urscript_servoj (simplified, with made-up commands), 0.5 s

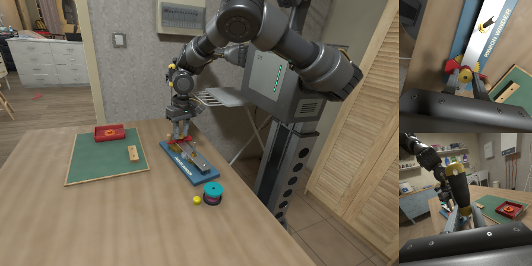R joints 83 78 -111 126 14 16 -108, 478 -232 217, 45 89 -5, 89 -45 0, 26. L joints 116 -1 -128 99 -48 21 -59, 497 39 86, 0 0 -100, 93 37 0, 31. Torso joints 706. Base. Camera 672 700 462, -32 -82 -47, -95 32 8
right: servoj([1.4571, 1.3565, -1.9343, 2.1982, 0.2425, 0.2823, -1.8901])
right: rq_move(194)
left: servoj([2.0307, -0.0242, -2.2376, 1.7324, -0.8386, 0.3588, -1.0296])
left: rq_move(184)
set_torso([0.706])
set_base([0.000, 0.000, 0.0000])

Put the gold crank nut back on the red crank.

right: servoj([1.4594, 1.3575, -1.9330, 2.1997, 0.2407, 0.2819, -1.8877])
right: rq_move(255)
left: servoj([2.0377, -0.0303, -2.2479, 1.7342, -0.8274, 0.3583, -2.1437])
left: rq_move(255)
set_torso([0.705])
set_base([0.000, 0.000, -0.0002])
